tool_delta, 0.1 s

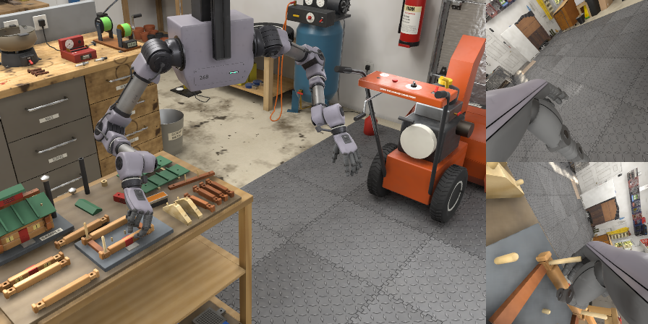R -351 958 1249, -33 87 -37, 77 1 -64, 24, tips 15 28 124, 22 66 126, 5 67 126, -11 41 61, -27 39 56. L 404 1016 1757, 0 100 0, -42 0 91, 96, tips 15 12 123, 26 -105 124, 5 -106 125, -16 -106 122, -40 -102 103. Base. Camera 1755, 0 49 87, 100 1 0

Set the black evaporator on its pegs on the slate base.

R485500475500500500501t500500500i500500500m500500500r500499504l501500502 L500500500 B500500500
